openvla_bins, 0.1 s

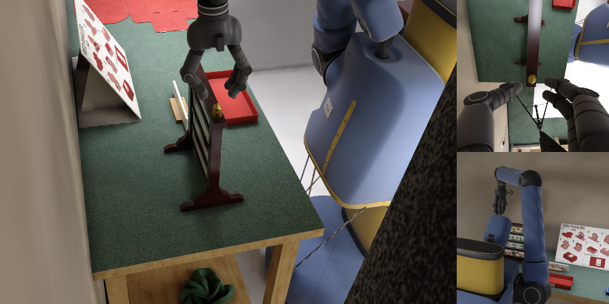R -24 -140 1093, 3 73 69, 96 -21 18, 40, tips 0 -32 177, 15 30 178, -15 30 178. Base. Camera 1010, 6 -74 -67

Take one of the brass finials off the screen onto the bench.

128 128 128 128 128 128 68 128 128 128 128 128 128 128 128 128 128 128 128
